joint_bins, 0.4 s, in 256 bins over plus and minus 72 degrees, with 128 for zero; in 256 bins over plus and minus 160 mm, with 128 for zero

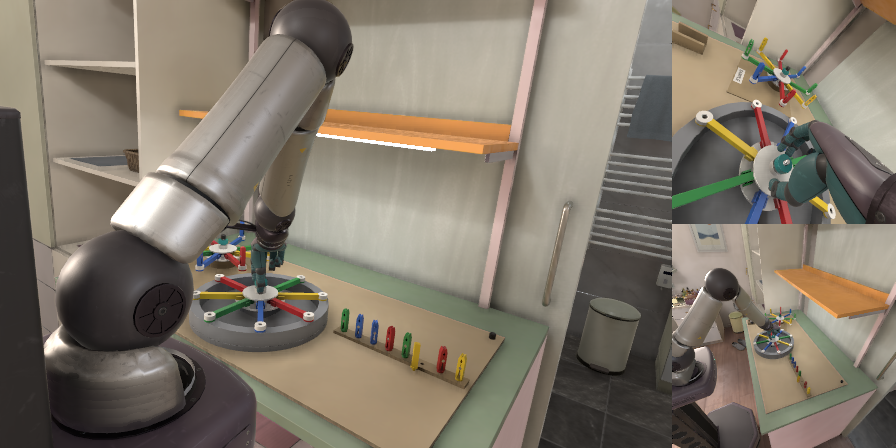R joints 8 43 33 107 33 -2 -66, 545 221 92, 6 5 -100, 75 66 7, 41, tips 15 19 124, 24 74 125, 6 75 126, -10 40 66, -22 39 60. Torso joints 726. Base. Camera -179 -339 483, 86 45 -26, 48 -87 8

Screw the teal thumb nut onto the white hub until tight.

128 128 128 128 127 129 129 109 128 128 128 128 128 128 128 128 128 128 128 128 128 128 128 128 128 128 128
